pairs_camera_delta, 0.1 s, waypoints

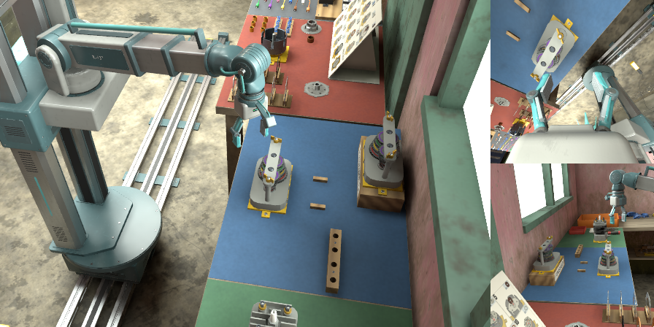R 14 -70 1301, 0 70 71, -87 36 -35, 70. Camera 1134, 0 -70 -72

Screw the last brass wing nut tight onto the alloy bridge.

position x=-1 y=+2 z=+3 rotation rx=+0.0 ry=-0.1 rz=+0.1
